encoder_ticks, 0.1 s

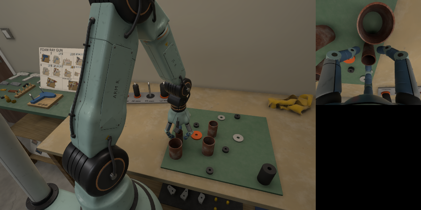R joints 21 19 132 5 23 -93, 321 -130 68, 0 0 -100, 38 93 0, 47, tips 0 -31 146, 27 16 147, -27 16 147. Torso joints 300. Base. Camera -204 -253 664, 73 29 -62, 30 -95 -9
2289,2264,3552,2106,2312,985,47,0,-31,146,27,16,147,-27,16,147,300,0,0,2048

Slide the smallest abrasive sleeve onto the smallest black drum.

2289,2266,3553,2107,2308,984,47,0,-32,146,27,16,147,-27,16,147,300,0,0,2048
